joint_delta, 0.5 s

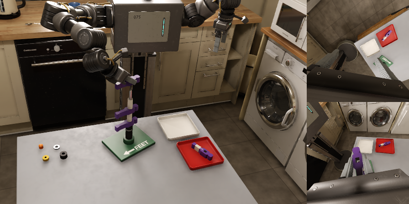R joints 113 32 -113 78 -54 67 -141, 549 -158 357, -36 68 -65, 89 46 0, 26. L joints 154 37 -124 122 -72 45 -142, 401 279 428, 0 0 -100, 78 -63 0, 110. Torso joints 716. Camera 1638 -355 1050, -78 22 -58, 22 97 7

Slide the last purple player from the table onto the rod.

R435506523502490450464474 L497500499501502497501500 T502
